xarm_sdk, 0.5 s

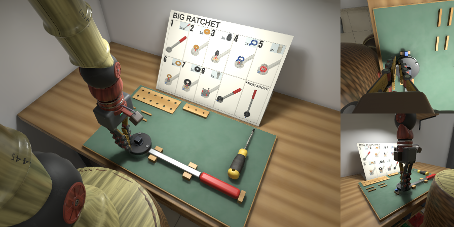R 296 98 66, 0 -1 -100, 100 -8 0, 7. Camera 18 -244 654, 56 35 -75, 47 -88 -6
arm.set_servo_cartesian([296.1, 98.3, 65.7, -179.9, 0.4, 85.2])
arm.set_gripper_position(47)

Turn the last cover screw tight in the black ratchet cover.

arm.set_servo_cartesian([296.0, 98.3, 66.3, -179.8, 0.4, 81.2])
arm.set_gripper_position(143)
